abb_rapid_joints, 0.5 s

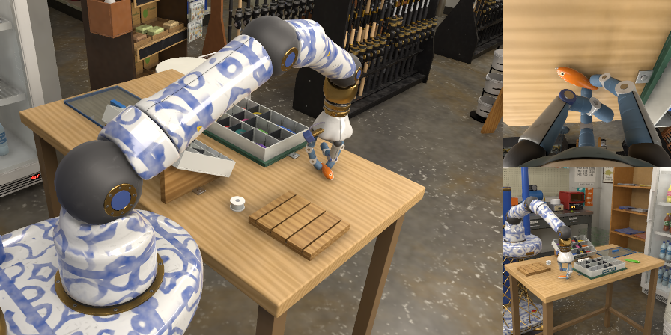R joints 2 62 12 57 -10 60 -50, 681 43 16, 2 4 -100, 53 85 4, 21, tips 0 29 102, 13 6 147, -11 5 146. Torso joints 502. Base. Camera -214 -511 647, 63 56 -53, 69 -72 6
MoveAbsJ [2.3,62.4,11.7,56.6,-9.5,60.4,-50.4], vmax, fine, tool0;
g_MoveTo 21.0;
Set_thumb [0.0,28.5,101.8];
Set_index [13.2,6.2,146.7];
Set_middle [-11.4,4.8,146.2];
Set_torso [502.5];
Set_base [0.0,0.0,0.0];

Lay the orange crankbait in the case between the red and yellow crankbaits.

MoveAbsJ [2.3,62.0,11.7,56.5,-9.5,60.8,-50.4], vmax, fine, tool0;
g_MoveTo 5.8;
Set_thumb [0.0,28.4,102.1];
Set_index [8.4,6.1,144.7];
Set_middle [-5.8,3.7,144.1];
Set_base [0.0,-0.1,0.0];
